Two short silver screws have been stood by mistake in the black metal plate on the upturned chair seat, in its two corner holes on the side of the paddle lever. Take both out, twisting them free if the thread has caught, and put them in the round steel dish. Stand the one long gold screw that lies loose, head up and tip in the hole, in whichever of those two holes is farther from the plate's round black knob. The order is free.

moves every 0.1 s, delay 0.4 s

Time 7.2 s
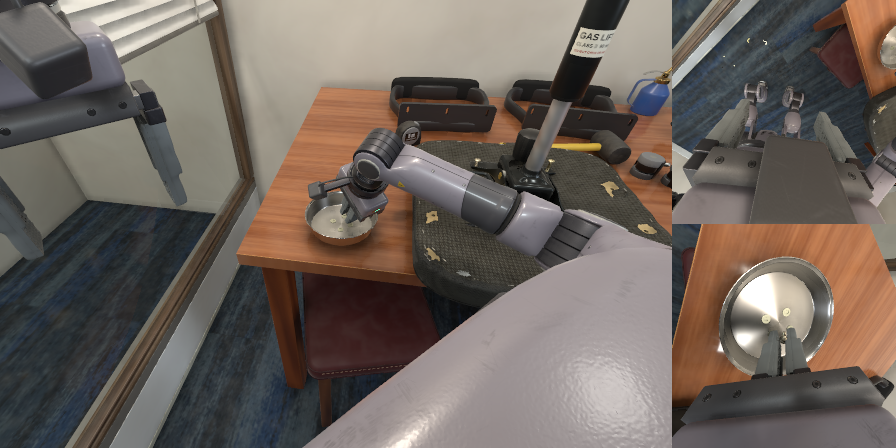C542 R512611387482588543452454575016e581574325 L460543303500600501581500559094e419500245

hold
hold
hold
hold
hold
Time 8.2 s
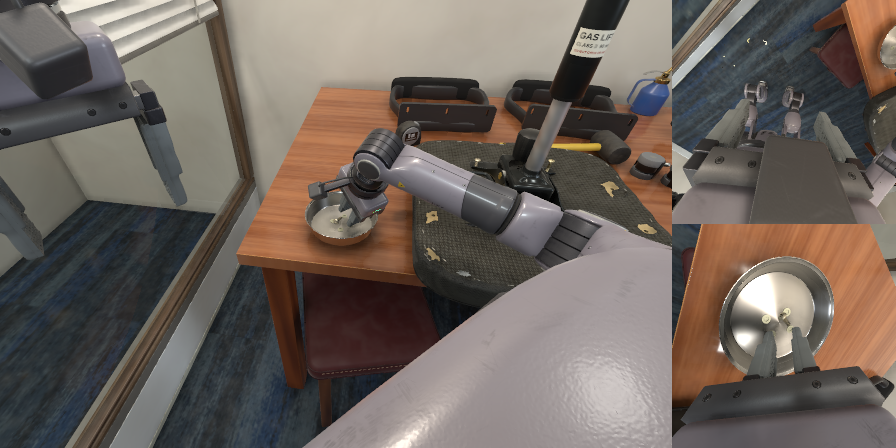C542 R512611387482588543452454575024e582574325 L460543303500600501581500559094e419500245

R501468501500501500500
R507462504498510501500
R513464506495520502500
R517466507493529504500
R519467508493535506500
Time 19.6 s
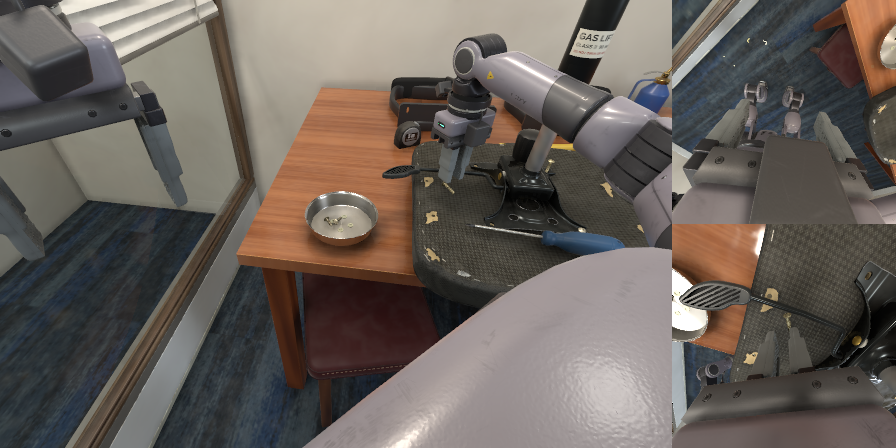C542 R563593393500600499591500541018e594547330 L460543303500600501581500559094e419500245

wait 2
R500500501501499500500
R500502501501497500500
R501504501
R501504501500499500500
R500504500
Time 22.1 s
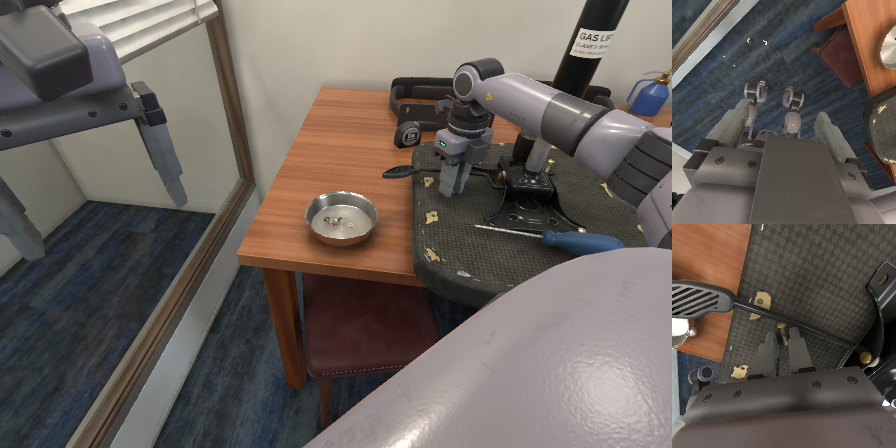C542 R564600393500600500590500543018e595549329 L460543303500600501581500559094e419500245

hold
R500493496500496500500
R500487492500491500500
R499489490500482500500
R500496490500472501500
R500500489499467501500
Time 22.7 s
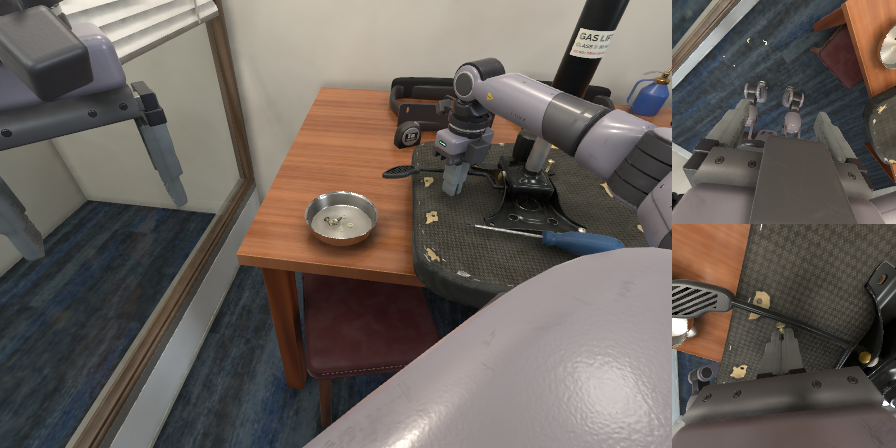C542 R565600393500600500590500544004e596549328 L460543303500600501581500559094e419500245

R500500488499466500500
R500500486499466500500
R500501486499466501500
R500501488500466501500
R500501489500468501500
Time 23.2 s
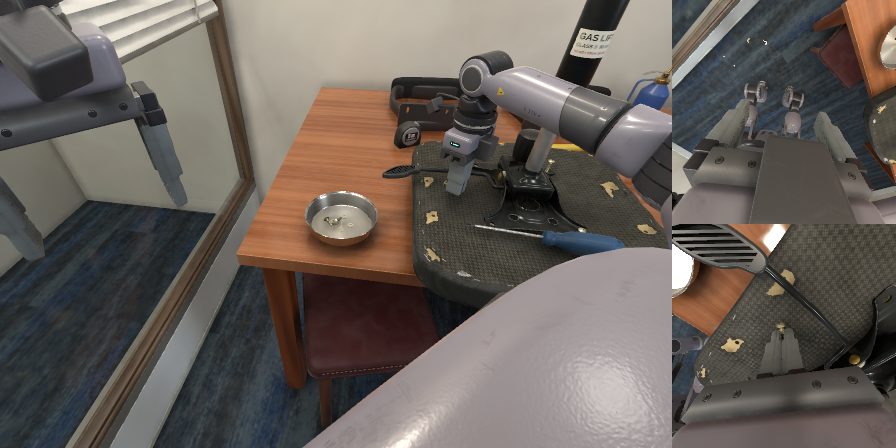C542 R564597387500600500561500579004e601547325 L460543303500600501581500559094e419500245

R500501491499473500500
R500502492499479500500
R500506493500488500500
R500509494
R500507497
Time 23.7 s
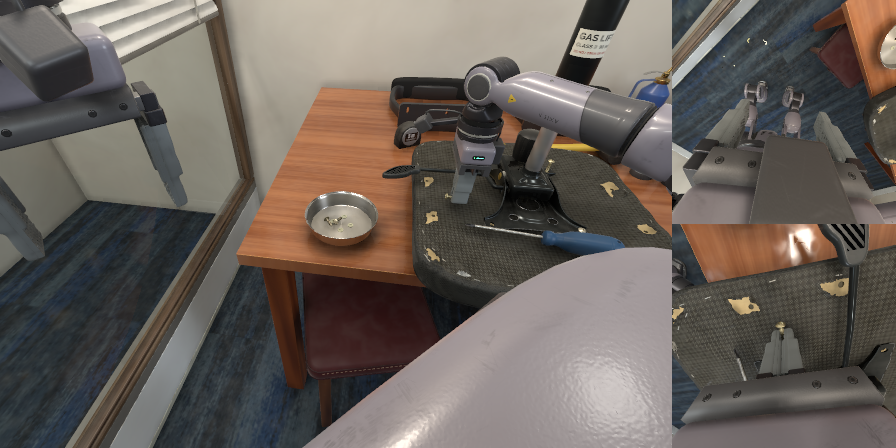C542 R564597380500600501504499600004e606544322 L460543303500600501581500559094e419500245

hold
hold
hold
R500499500500500500520
hold
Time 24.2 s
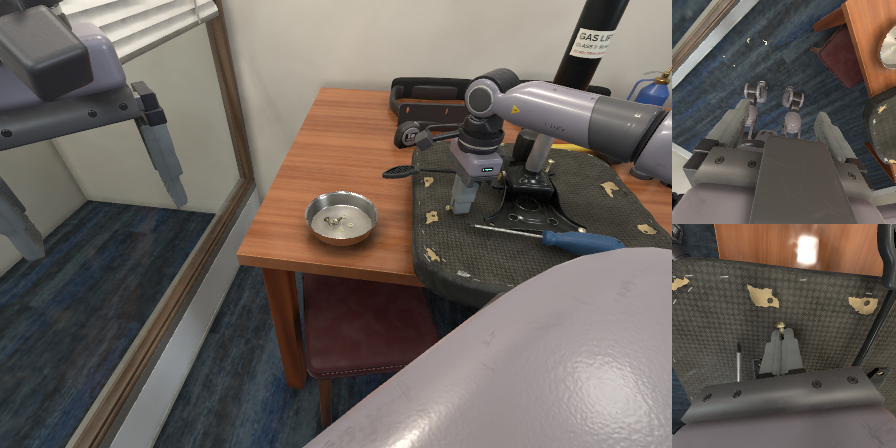C542 R564600377500600500489500599004e607544320 L460543303500600501581500559094e419500245

hold
hold
hold
hold
hold
hold
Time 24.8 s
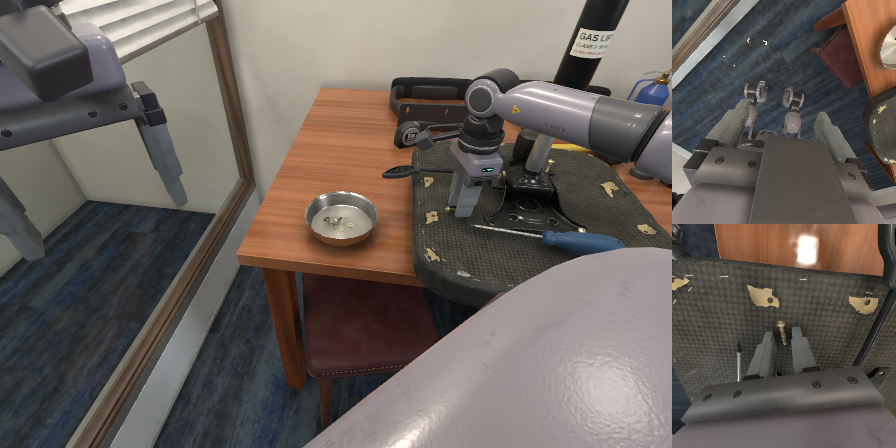C542 R564600377500600500489500599024e607544320 L460543303500600501581500559094e419500245

R499492501500506502500
R498485501500513504500
R499487500501523507500
R499494499501532509500
R499497500503536511500
R499496501505537511500
R499495500506537510500
R498496500507537509500
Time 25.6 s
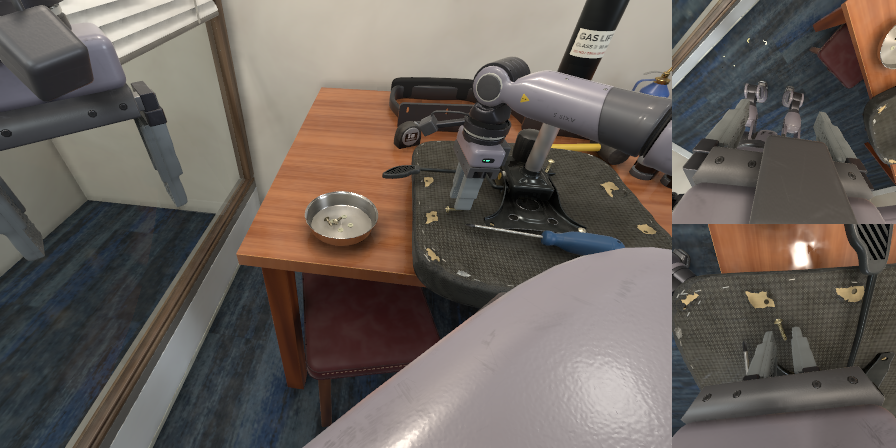C542 R564595377492600502515499599024e610541318 L460543303500600501581500559094e419500245

R499496500509538507500
R499496501510538506500
R498495501511538506500
R498496500511538504500
R498497500512538502500
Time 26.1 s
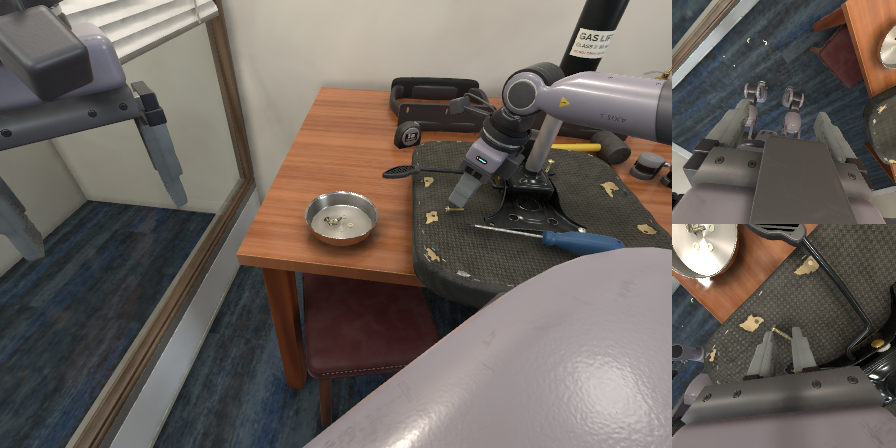C542 R563593377481596522575499566024e618531309 L460543303500600501581500559094e419501245

R498498501512538501500
R498498501512538500500
R498498500512538498500
R498500500512538496500e472535529
R498501500511538495500
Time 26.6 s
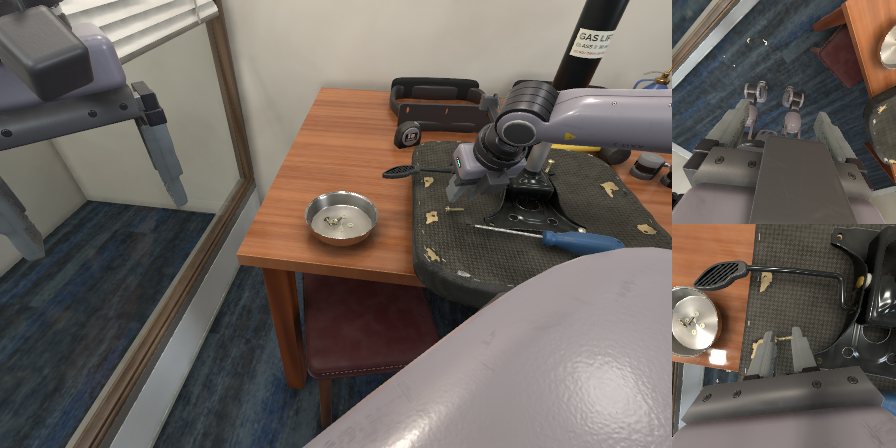C542 R562591377501587549600499501024e617532310 L460543303500600501581500559094e419500245

R497501499508533494500
R498503498506529494500
R498503498505525494500e468510519
R497502499504519494500e473487519
R498499501503515495500e478475517
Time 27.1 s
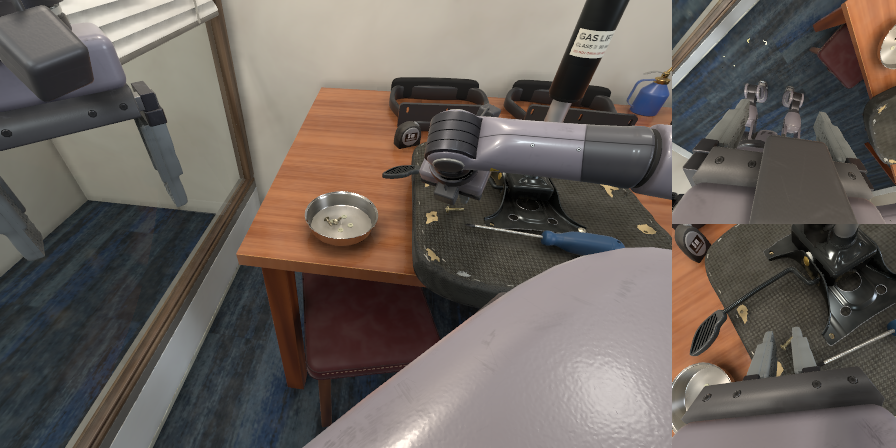C542 R561592377542575551577500436024e602549324 L460543303500600501581500559094e419500245

R499499501502514496500e480475514
R500501501502513496500e479480512
R500501500502513496500
R499501500502516495500
R498502500502519494500
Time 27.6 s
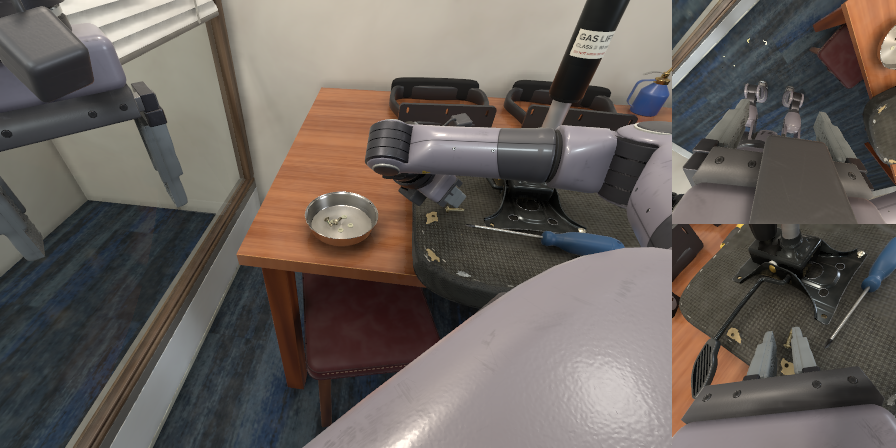C542 R560593377566566535546500411024e588544333 L460543303500600501581500559094e419501245

R498501500502516495500
R499501499501510497500
R500500499500505499500
R500500500
hold
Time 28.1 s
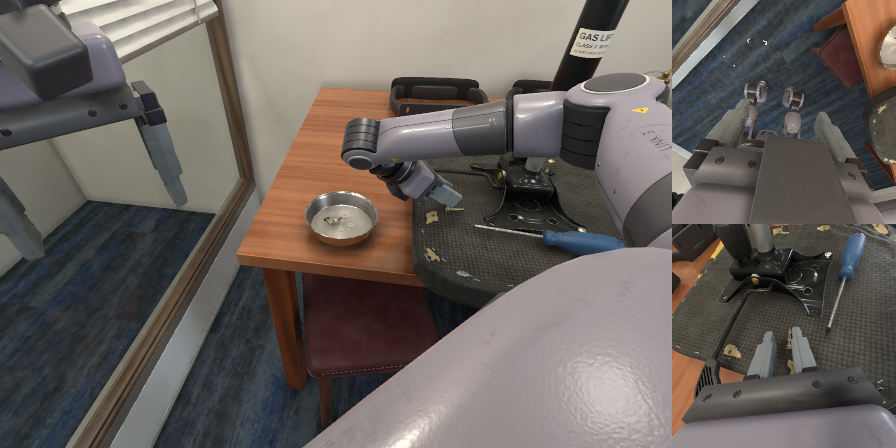C542 R560594377579559516521500402024e576538338 L460543303500600501581500559094e419500245

hold
hold
R501501500500499500500
R502502499500498500500
R502503498500498500500
R502504498
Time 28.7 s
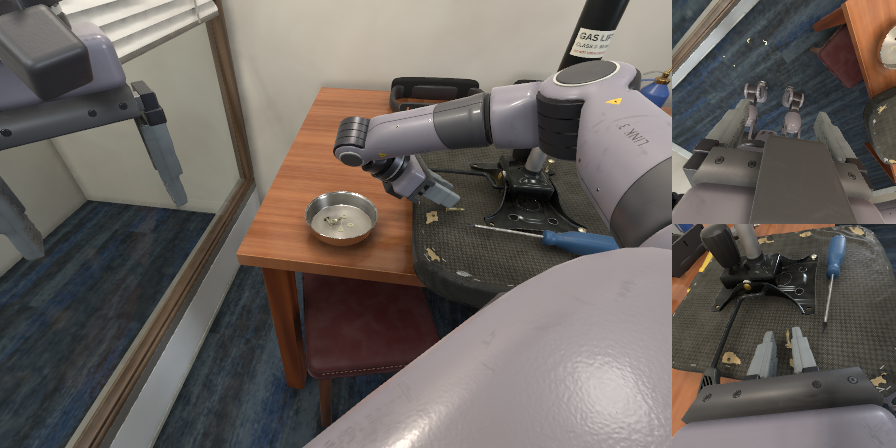C542 R560594377582557509511500401024e571536339 L460543303500600501581500559094e419500245

R502504499
R502504499
R502504500
R502505500
R501505500
